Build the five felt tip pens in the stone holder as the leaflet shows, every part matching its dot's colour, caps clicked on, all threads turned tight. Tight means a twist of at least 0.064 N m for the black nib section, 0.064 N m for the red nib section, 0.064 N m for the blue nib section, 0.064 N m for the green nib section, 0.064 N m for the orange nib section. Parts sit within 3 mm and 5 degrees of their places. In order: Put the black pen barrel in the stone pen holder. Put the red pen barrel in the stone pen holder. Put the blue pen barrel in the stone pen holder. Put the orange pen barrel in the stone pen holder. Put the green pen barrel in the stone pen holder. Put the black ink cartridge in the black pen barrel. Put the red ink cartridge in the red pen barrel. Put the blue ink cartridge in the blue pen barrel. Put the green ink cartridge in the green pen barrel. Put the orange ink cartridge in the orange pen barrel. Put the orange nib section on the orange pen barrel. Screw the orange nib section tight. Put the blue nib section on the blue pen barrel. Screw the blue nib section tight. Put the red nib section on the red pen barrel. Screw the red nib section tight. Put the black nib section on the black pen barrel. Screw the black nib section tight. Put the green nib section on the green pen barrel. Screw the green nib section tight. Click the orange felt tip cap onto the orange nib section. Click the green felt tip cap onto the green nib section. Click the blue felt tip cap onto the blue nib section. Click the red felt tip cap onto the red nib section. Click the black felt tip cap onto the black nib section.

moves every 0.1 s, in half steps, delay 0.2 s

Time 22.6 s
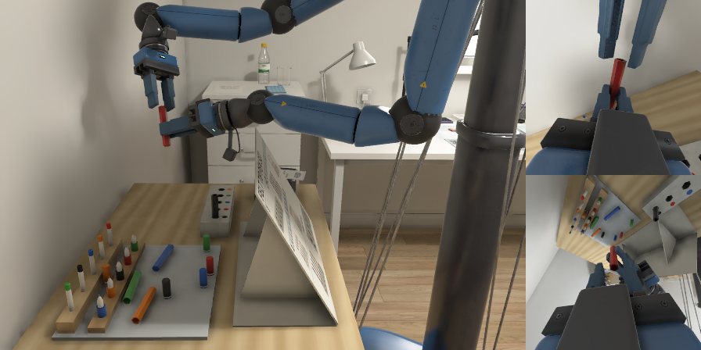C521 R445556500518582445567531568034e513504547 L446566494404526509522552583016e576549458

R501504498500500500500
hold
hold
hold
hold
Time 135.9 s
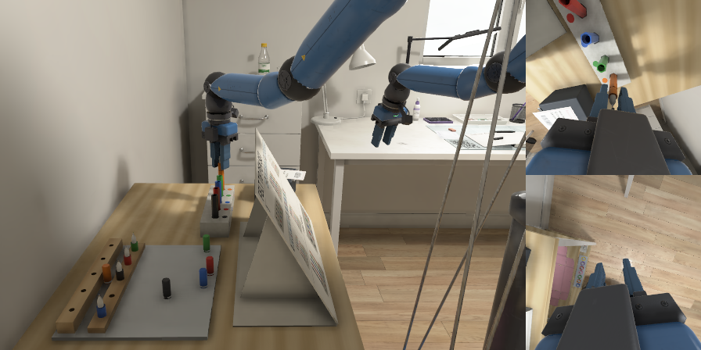C521 R597601588490595530590495544034e640532501 L473608551500600500415500553016e523535491

hold
hold
hold
L500500500500550500500
L500500500500598500500
L500500500500612500500
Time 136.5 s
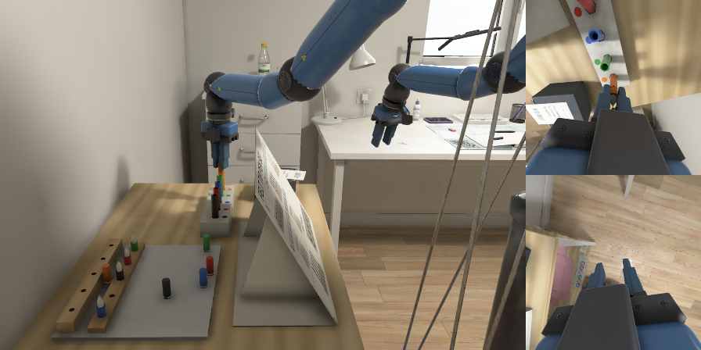C521 R597601588490595530590495544034e640532501 L473608551500600500414500551015e523535490

L500500500500614500500
L500500500500616500500
L501500498500614500500
L501500498500614500500
L500500500500616500500
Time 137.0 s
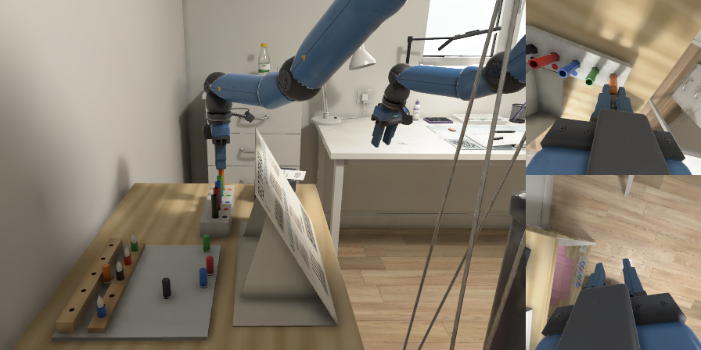C521 R597601588490595530590495544034e640532501 L473608551500600500494500600015e523535491

L500500500500614500500
L501500498500614500500
L501500498500614500500
L500500500500616500500
L500500500500616500500
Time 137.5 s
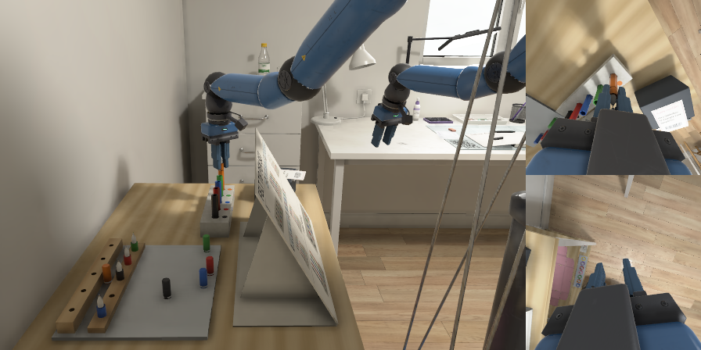C521 R597601588490595530590495544034e640532501 L473608551500600500586500551015e523535490

L501500498500616500500
L501500498500614500500
L500500500500614500500
L500500500500614500500
L501500498500614500500
